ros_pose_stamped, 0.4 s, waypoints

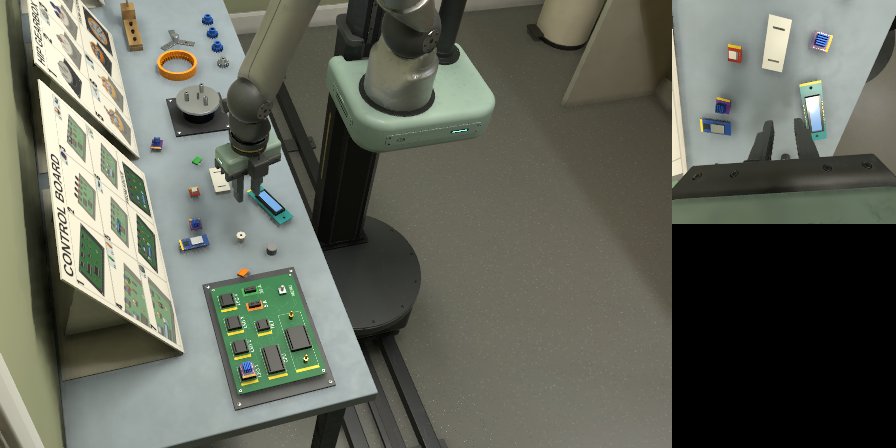R 226 -373 68, 0 0 -100, -29 96 0, 26. Base. Camera 1128 -618 1087, -59 29 -76, 31 94 11
pose: {position: {x: 0.2261, y: -0.3735, z: 0.0680}, orientation: {x: 0.148, y: -0.989, z: 0.002, w: 0.000}}
gripper: {position: 0.0259}
base: {forward: 0.0000, left: 0.0000, turn_left: 0.000}

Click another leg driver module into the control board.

pose: {position: {x: 0.1294, y: -0.3491, z: 0.0585}, orientation: {x: -0.011, y: -1.000, z: -0.002, w: -0.001}}
base: {forward: -0.0004, left: 0.0000, turn_left: 0.000}
